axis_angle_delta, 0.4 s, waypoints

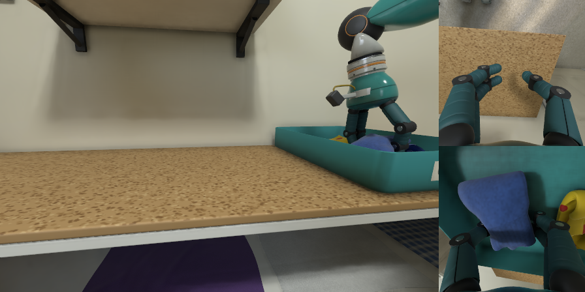R 500 -373 814, -17 -16 -97, 99 -1 -17, 44, tips 0 -34 147, 12 27 148, -12 27 149. L 446 385 915, -1 0 -100, 0 100 0, 34, tips 0 26 145, 12 -25 146, -12 -25 147. Base. Camera 180 -14 897, 97 -14 -19, -15 -99 0

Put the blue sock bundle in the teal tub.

right position: -0.2 0.0 0.4; gripper: 9.2; thumb: 0.0 -2.0 -0.1; index: 0.0 2.8 -0.2; middle: 0.0 2.6 -0.2
left position: 0.0 0.0 0.0; gripper: 3.4; thumb: 0.0 0.0 0.0; index: 0.0 0.0 0.0; middle: 0.0 0.0 0.0
base: 0.0 0.0 0.0
